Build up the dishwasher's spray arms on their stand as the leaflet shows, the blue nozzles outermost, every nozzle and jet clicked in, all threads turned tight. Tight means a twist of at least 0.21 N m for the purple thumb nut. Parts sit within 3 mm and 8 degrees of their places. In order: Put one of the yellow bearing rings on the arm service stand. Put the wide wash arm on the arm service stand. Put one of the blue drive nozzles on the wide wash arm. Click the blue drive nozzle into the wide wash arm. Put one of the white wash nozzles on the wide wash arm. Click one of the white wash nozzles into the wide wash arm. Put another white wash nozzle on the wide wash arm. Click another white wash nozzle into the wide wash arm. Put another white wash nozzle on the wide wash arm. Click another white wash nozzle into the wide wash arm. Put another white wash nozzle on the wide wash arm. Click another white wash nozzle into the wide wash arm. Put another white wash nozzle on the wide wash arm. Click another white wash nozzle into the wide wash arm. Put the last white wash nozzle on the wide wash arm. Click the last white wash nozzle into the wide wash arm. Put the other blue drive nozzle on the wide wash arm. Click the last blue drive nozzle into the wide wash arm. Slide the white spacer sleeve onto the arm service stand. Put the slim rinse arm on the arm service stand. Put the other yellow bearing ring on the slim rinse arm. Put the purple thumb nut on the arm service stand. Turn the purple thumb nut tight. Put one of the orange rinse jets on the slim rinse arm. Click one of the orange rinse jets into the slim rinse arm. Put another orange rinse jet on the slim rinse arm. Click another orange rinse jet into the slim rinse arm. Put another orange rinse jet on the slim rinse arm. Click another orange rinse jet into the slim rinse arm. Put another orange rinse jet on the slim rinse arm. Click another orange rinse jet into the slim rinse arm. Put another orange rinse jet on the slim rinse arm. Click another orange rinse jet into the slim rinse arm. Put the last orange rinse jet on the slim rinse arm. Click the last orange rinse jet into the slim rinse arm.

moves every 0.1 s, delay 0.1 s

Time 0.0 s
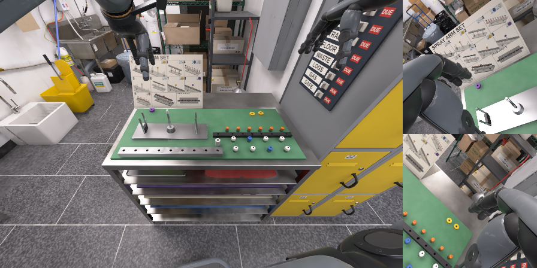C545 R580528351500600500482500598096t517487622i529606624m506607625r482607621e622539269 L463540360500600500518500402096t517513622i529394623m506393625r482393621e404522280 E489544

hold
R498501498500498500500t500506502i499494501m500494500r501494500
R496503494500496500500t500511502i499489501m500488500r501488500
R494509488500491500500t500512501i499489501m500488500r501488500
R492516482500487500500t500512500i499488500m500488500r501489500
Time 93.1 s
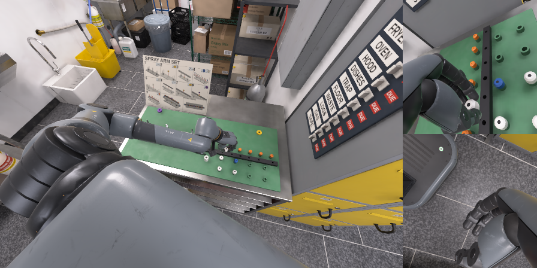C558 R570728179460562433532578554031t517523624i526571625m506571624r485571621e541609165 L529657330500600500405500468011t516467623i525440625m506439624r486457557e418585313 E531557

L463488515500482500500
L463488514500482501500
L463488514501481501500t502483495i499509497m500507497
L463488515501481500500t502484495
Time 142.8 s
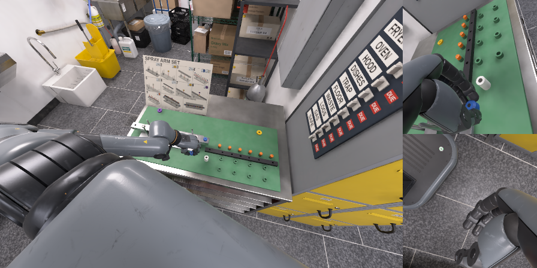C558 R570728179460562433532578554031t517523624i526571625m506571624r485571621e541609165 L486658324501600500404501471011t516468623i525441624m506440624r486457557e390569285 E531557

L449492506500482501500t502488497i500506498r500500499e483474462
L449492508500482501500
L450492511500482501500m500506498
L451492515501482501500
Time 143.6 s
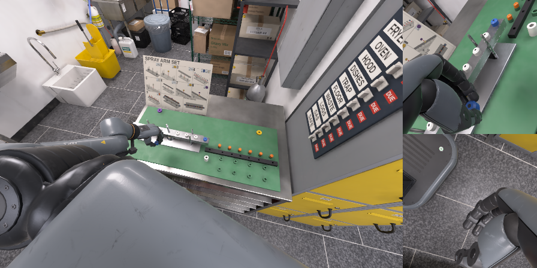C558 R570728179460562433532578554031t517523624i526571625m506571624r485571621e541609166 L444651338501600500433500425010t516467623i525441625m506440625r486457556e383552262 E531557

L458491534500483501500t501494498m500503498
L460492536500483501500t501496499i500502499m500502499e501510498
L461492538501483501500t501497499r500500501e502524491
L462491537501484501500r500500502e504531493
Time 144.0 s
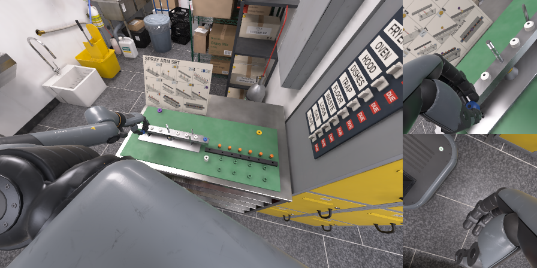C558 R570728179460562433532578554031t517523624i526571625m506571624r485571621e541609165 L426647353501600500454500411009t517467623i525442624m506440624r486457556e383555260 E531557

L463493535500485501500t500495499m500503499r500500501e504525501
L466497533500486501500t500494498i500503499e503516509
L474508526501488500500t500493498m500504499
L483520517501492501500r500500499
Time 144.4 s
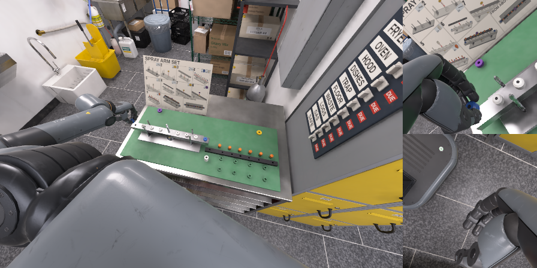C558 R570728179460562433532578554031t517523624i526571625m506571624r485571621e541609165 L412647366501600500474500404009t516467623i525442624m506440624r486457557e384564263 E531557

L491523509500496501500m500504498
L497519503
L499510500t501495499i500502499m500503498
L500503499t500496499
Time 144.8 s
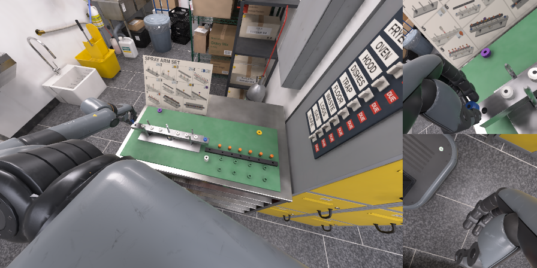C558 R570728179460562433532578554031t517523624i526571625m506571624r485571621e541609165 L410655369500600499477499403010t516467623i525442624m506440624r486457556e386570266 E531557

Lr500500501
Lt500494499m500504499
L501500500501500500500t501492498i500503500
L503504499503500498500t501491497m500505498r500500499
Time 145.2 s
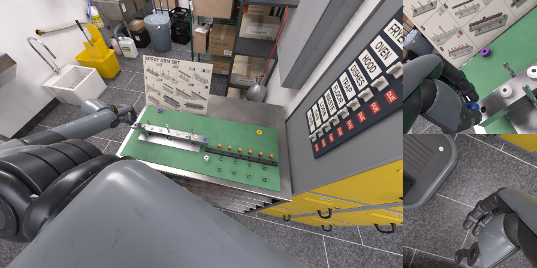C558 R570728179460562433532578554031t517523624i526571625m506571624r485571621e541609165 L410655369500600500477500403011t516468624i525441624m506439625r486457557e386570265 E531557

L506508498504500496500t501491498
L504508499503500497500t500494499m500505498
L500507503t500496499
L499509502t500497499i500502499m500503499r500500501
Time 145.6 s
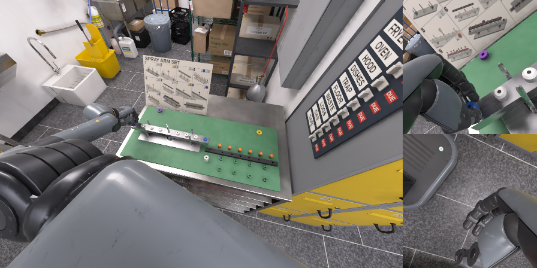C558 R570728179460562433532578554031t517523624i526571625m506571624r485571621e541609166 L412658369504600504477505403009t517467623i524442625m506441624r486457556e387574264 E531557

L500510501t500498499i500501499m500502499r500500502
L500507499m500501500r500501503
L500504499t500495499m500502500r500501503
Lt500491498i500502500m500503499r500501501
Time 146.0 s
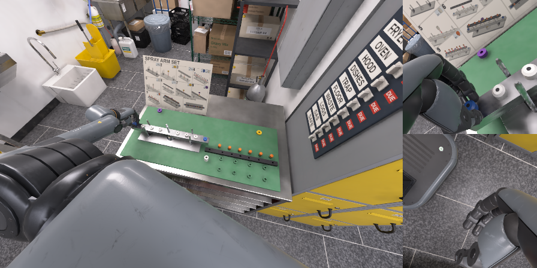C558 R570728179460562433532578554031t517523624i526571625m506571624r485571621e541609166 L412660369504600504477505403011t517469623i525442624m506440624r487458559e388575265 E531557

Lt501488497i500504499m500506498r500500499
Lt500491498i500503499m500504498
L499501500t500497499i500501499m500502499r500499500
L499499500t500501500i500499500m500499500r500500501
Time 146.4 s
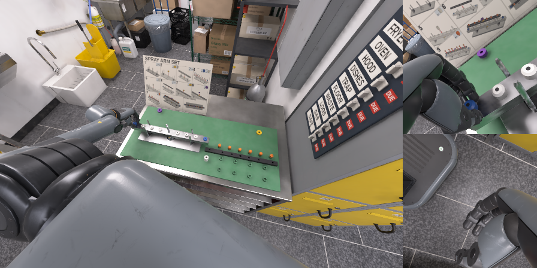C558 R570728179460562433532578554031t517523624i526571625m506571624r485571621e541609166 L412660369504600504477505403012t517469624i525441624m506440624r487458558e388575265 E531557

L498495500t500501500i500499500m500499500
L497490500t500502500i500498500m500498500
L498492500t500502500i500497500m500498500
Lt500504500i500497500m500497500
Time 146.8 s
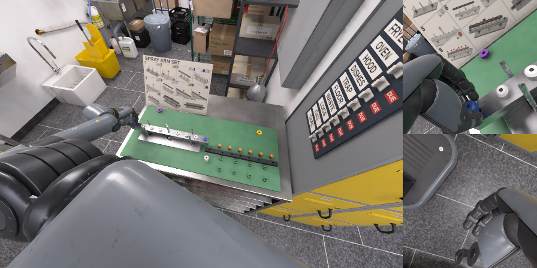C558 R570728179460562433532578554031t517523624i526571625m506571624r485571621e541609165 L411657369504600504477505403017t516471624i525439624m506437625r487458559e387573264 E531557

L500500499t500502500i500496500m500497500r500501502
Li500497500r500501504
Lt500499500i500497500r500501505
Lm500499500r500501504
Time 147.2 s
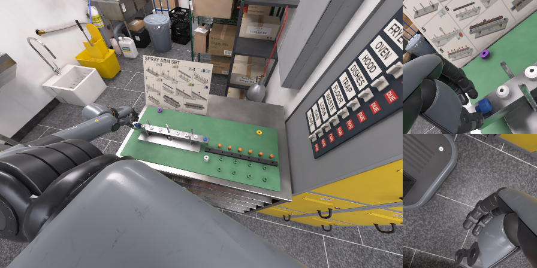C558 R570728179460562433532578554031t517523624i526571625m506571624r485571621e541609165 L411657369504600504477505403022t516473624i525435624m506434625r487459563e387573264 E531557

Lt500495500i500503500m500504500r500500504
Lt500494500m500505500
Lt500494500i500504500m500505500
Lt500495500i500504500m500505500
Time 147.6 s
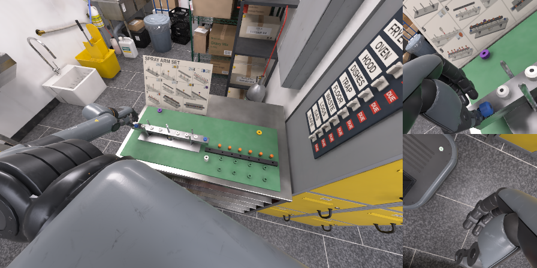C558 R570728179460562433532578554031t517523624i526571625m506571624r485571621e541609165 L411657369504600504477505403013t517468624i525438624m506439625r487459567e387573264 E531557

Lt500495500i500504500m500505500
Li500504500
Lt501496499i500502500m500502499r500500499
Lt501489496i500505498m500505497r500500497
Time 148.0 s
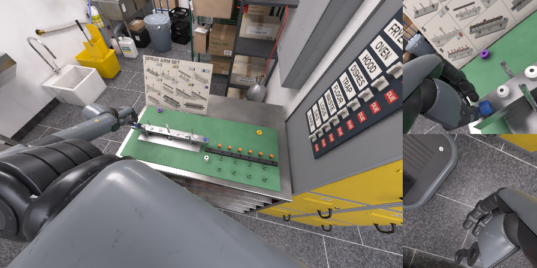C558 R570728179460562433532578554031t517523624i526571625m506571624r485571621e541609165 L411657369504600504477505403004t517463624i524442624m506443625r487459567e387573264 E531557

Lt500501500i500501500m500499500r500501500
Lt500503501m500499501r500500501
L499502500
L499507500500500499500
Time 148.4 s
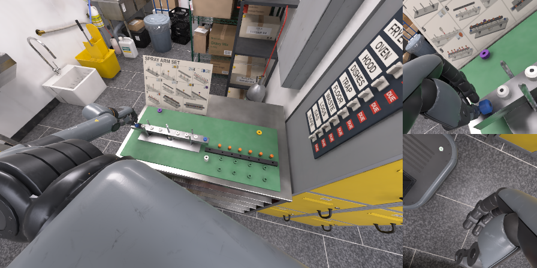C558 R570728179460562433532578554031t517523624i526571625m506571624r485571621e541609165 L410658369504600504477505403003t517462623i524443624m506444624r487460567e387573264 E531557

L499512500500500498500
L499516500499500497500
L499516500i500501500
L499511500499500499500
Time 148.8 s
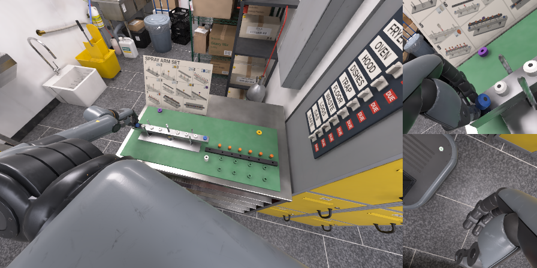C557 R570729179460562433532578554031t517523624i526571625m506571624r485571621e541609166 L410661370507600504477505403003t516463623i524443625m506444625r487459567e387573267 E531557

hold
Lt501502501
hold
L499510500
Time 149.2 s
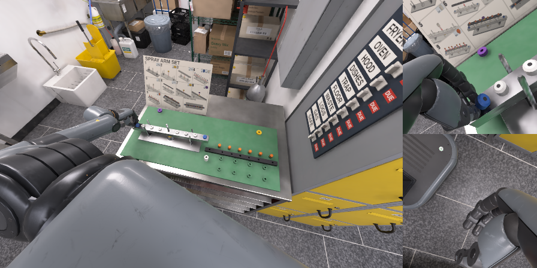C557 R570729180460562433532578554031t517523624i526571625m506571624r485571621e541609166 L410661370507600504477505403003t516463623i524443625m506444625r487459567e387573268 E531557

L499512499
L499513499
Lt501502501
hold
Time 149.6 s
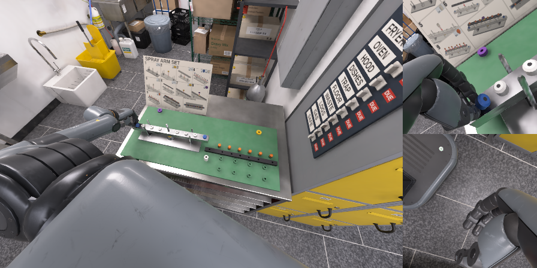C557 R570729180460562433531578554031t517523624i526571625m506571624r485571621e540609167 L410661370507600504477505403002t516462623i524443625m506444625r487459567e387573269 E531557

hold
L499515500
L499517499
L499518499t502503501
Lt502503501
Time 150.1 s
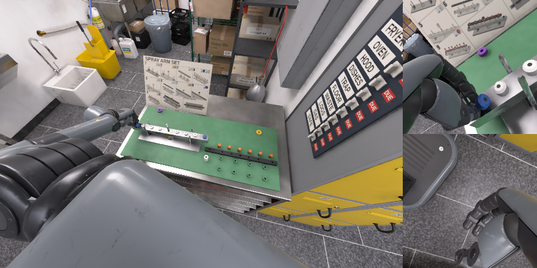C557 R570729180460562433531578554031t517523624i526571625m506571624r485571621e540609167 L410662371507600504477505403002t516462623i524443625m506444625r487459567e387573270 E531557

hold
hold
L499511499t503510501i501494500m500494500
L500504499500499501500t503517501i501487500m500489500
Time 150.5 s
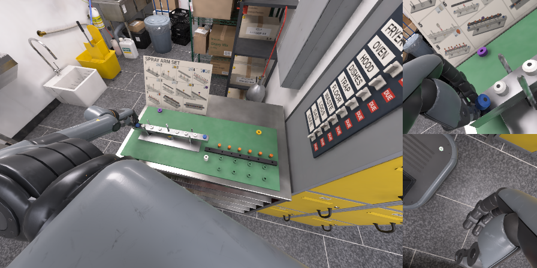C557 R570729180460562433531578554031t517523624i526571625m506571624r485571621e540609167 L410661370507600503477505403003t516462623i524442625m506442624r487459567e387573269 E531557

L501495500501499502500t503521501i501485499m500488500
L502488499501500503500t503519500i501492500
L502487499t500507500i500499500m500497500
L502492499t498497500
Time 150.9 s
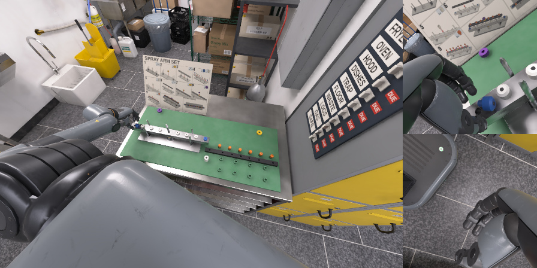C558 R570728179460562433532578554031t517523624i526571625m506571624r485571621e541609165 L411658369504600504477505403037t519483624i526430624m506431625r487459567e387573264 E531557

L500497499t498493500
hold
L500500501t499496500
hold
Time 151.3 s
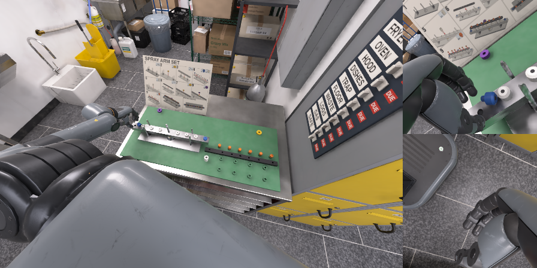C558 R570728179460562433532578554031t517523624i526571625m506571624r485571621e541609165 L411657369504600504477505403029t517476624i526431624m506431625r487459567e387572264 E531557

hold
hold
L500500500
Lt500503500i500497500m500497500
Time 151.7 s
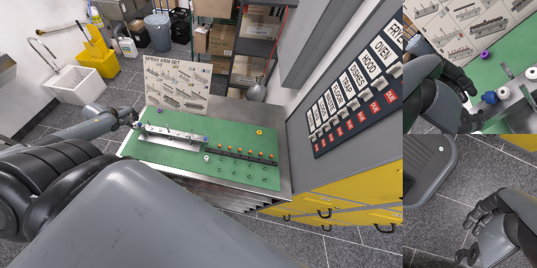C558 R570728179460562433532578554031t517523624i526571625m506571624r485571621e541609165 L411657369504600504477505403028t517475624i526431624m506431625r487459567e387572264 E531557

L500498501t500506500i501494500m500494500
L500495500t500506500
L500489499
L501485500
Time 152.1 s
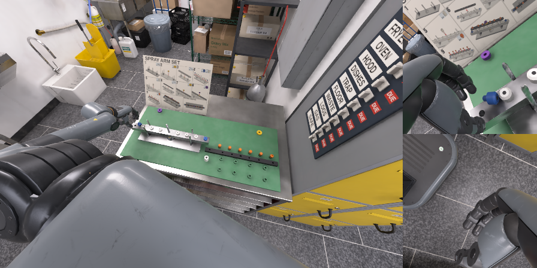C558 R570728179460562433532578554031t517523624i526571625m506571624r485571621e541609165 L411654369504600504477505403039t517481624i526425624m506425625r487459567e386571263 E531557

L500484500
L500484500
L500490500
hold
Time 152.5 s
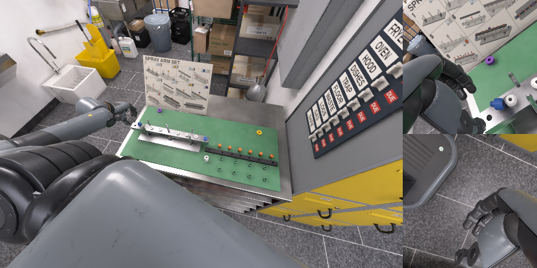C558 R570728179460562433532578554031t517523624i526571625m506571624r485571621e541609165 L411648369504600504477505403040t517481624i526425624m506425625r487459567e385567263 E531557

L500500500
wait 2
Lt500504500i500495501m500504498
Lt500513501i501486502m500517488
Lt500523500i502479501m500529469
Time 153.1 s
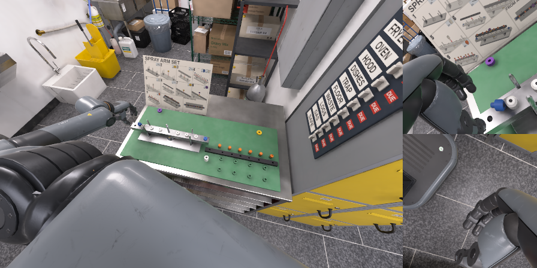C558 R570728179460562433532578554031t517523624i526571625m506571624r485571621e541609165 L411648369504600504477505403044t517486624i527419626m506432621r487459567e385567263 E531557

Lt500526498i502476498m500524460
Lt501519497m500513466
Lm500503485
Lt500504499m500502494
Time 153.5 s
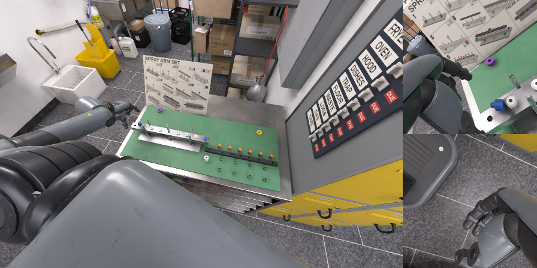C558 R570728179460562433532578554031t517523624i526571625m506571624r485571621e541609165 L411648369504600504477505403069t517511622i529396624m506456579r487459567e385567263 E531557

Li500499500m500500496
hold
hold
L502499500501501502500t500496501i499508501
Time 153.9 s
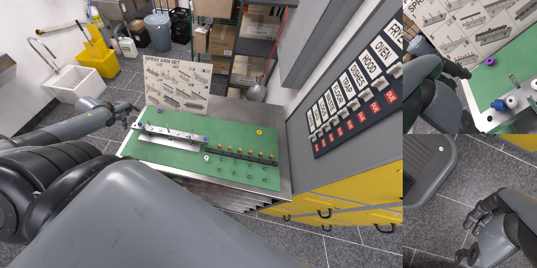C558 R570728179460562433532578554031t517523624i526571625m506571624r485571621e541609165 L411648369504600504477505403071t517513622i529395624m506456575r487459567e385567263 E531557

L504499499502503504500t500491502i499511501
L506498499504506507500t500489502i499511501
L508497498506508510500t500488501i499511500
L511497498506509511500t500489500i499512500
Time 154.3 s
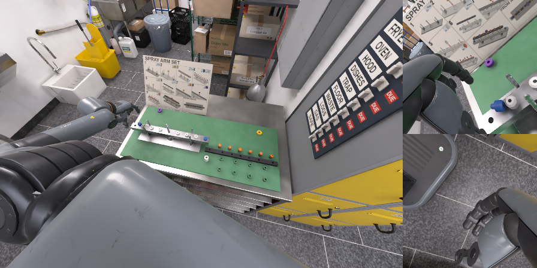C558 R570728179460562433532578554031t517523624i526571625m506571624r485571621e541609165 L413647369494599510469508405052t517501624i528409625m506456575r487459567e386570260 E531557

L511498498506510512500t500491500i499511500
L510498498507510512500t500490500i499511500
L509498499506508511500t500490500i499512500
L507498499504506508500t500491500i500507500
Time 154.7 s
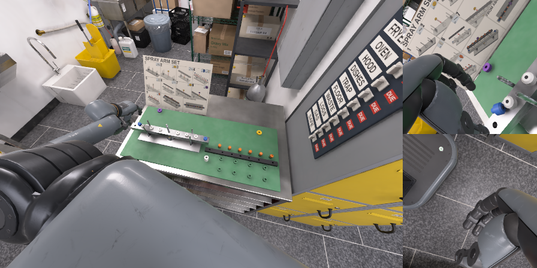C558 R570728179460562433532578554031t517523624i526571625m506571624r485571621e541609165 L416646368479595521455509411032t517489624i526424625m506456575r487459567e388574257 E531557

L505499499503504505500t500492500i500506500
Lt500493500
Lt500500499i500505499
L500500500500501500500t501490498i499514497m500500498r500500498
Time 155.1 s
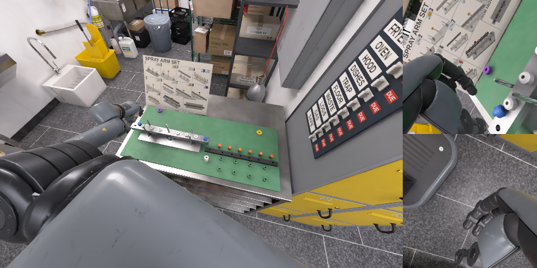C558 R570728179460562433532578554031t517523624i526571625m506571624r485571621e541609165 L418646368475594524451510413021t517481624i526430625m506456575r487459567e388576256 E531557

Lt500497500i500499500m500500501r500501500
Lt500492499i500504499m500500499r500500499
Lt499502500i501493501m500500501r500500501
hold
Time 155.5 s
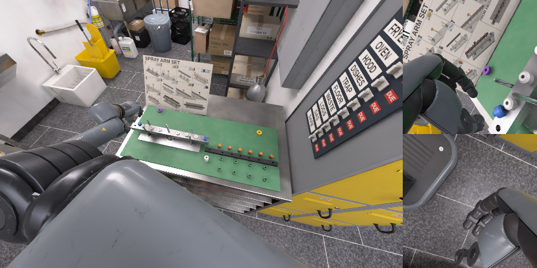C558 R570728179460562433532578554031t517523624i526571625m506571624r485571621e541609165 L418646368476594525450510414013t517475623i525435624m506456574r487460566e388575256 E531557

Lt500503501
hold
hold
L500506500t500494500i500503500
L500512500t500493500
